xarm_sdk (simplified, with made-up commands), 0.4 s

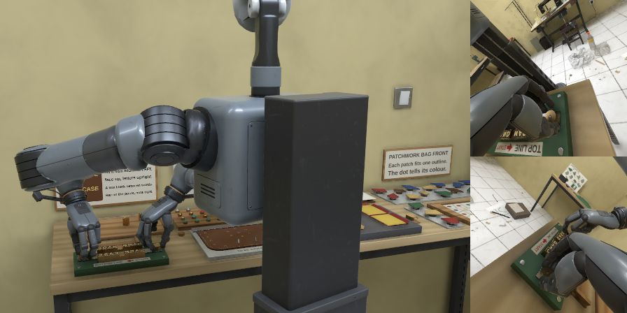R 442 83 42, 1 3 -100, 7 100 3, 17, tips 17 28 123, 25 60 125, 6 63 123, -13 40 64. L 495 278 42, -1 0 -100, 99 16 -1, 28, tips 17 -25 124, 25 -69 125, 6 -69 125, -13 -40 67. Base. Camera -795 635 578, 82 -54 -21, -55 -83 0
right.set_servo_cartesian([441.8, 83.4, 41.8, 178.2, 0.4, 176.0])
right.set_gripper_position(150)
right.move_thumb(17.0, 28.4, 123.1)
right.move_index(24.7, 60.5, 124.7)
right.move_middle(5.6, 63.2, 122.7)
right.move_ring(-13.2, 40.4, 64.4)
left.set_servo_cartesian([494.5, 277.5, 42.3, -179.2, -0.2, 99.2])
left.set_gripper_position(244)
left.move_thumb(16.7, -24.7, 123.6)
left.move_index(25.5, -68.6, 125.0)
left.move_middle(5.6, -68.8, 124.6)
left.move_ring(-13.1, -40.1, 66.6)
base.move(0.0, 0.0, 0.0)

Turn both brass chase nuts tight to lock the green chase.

right.set_servo_cartesian([442.0, 83.5, 41.3, 178.3, 0.2, 148.5])
right.set_gripper_position(4)
right.move_thumb(20.0, 58.4, 111.1)
right.move_index(23.7, 44.5, 117.7)
right.move_middle(5.6, 53.2, 118.7)
right.move_ring(-13.2, 40.1, 60.4)
left.set_servo_cartesian([494.9, 278.5, 42.1, -179.2, -0.2, 99.2])
left.move_thumb(16.4, -24.7, 123.6)
left.move_index(26.0, -69.4, 125.0)
left.move_middle(5.6, -69.2, 124.8)
left.move_ring(-13.3, -39.9, 66.3)
